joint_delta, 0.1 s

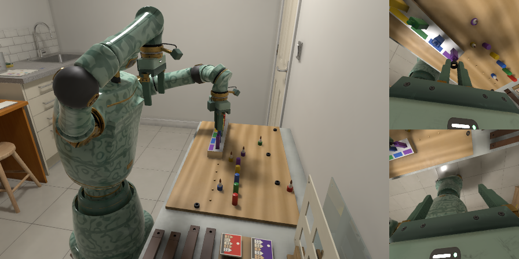R joints 157 39 -87 106 -96 140 -158, 377 -165 341, 0 0 -100, 0 -100 0, 110. L joints 120 18 -85 86 144 -124 -37, 556 57 148, 0 0 -100, 52 -86 0, 17. Torso joints 161. Base. Camera 667 -888 590, -20 88 -43, 98 22 -1

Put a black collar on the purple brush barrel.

L490501500504488506498497 B500500500
